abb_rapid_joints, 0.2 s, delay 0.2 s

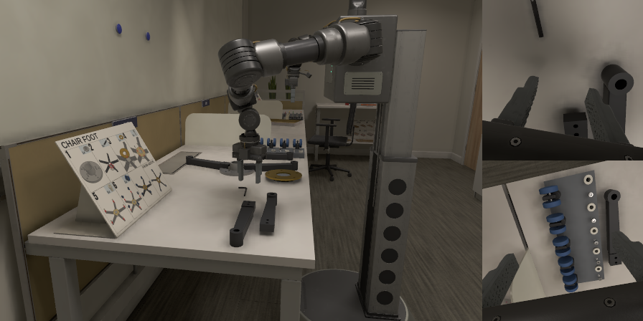R joints 26 114 -40 119 -69 14 108, 258 -608 309, 0 0 -100, 0 100 0, 110. L joints 81 30 -114 115 -66 -19 -118, 405 204 86, -1 -1 -100, -94 35 0, 56. Torso joints 795. Base. Camera 276 1345 429, 13 -96 -24, -99 -14 0
T_ROB_R: MoveAbsJ [25.9,114.4,-39.7,119.4,-69.2,13.5,108.4], vmax, fine, tool0;
T_ROB_R: g_MoveTo 110.0;
T_ROB_L: MoveAbsJ [80.8,29.7,-113.9,115.2,-66.3,-18.6,-117.6], vmax, fine, tool0;
T_ROB_L: g_MoveTo 56.0;
Set_torso [795.4];
Set_base [0.0,0.0,0.0];

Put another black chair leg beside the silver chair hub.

T_ROB_R: MoveAbsJ [25.9,114.4,-39.7,119.4,-69.3,13.5,108.5], vmax, fine, tool0;
T_ROB_L: MoveAbsJ [80.6,48.7,-116.6,124.6,-64.2,-23.3,-116.0], vmax, fine, tool0;
Set_base [-0.1,0.0,0.0];
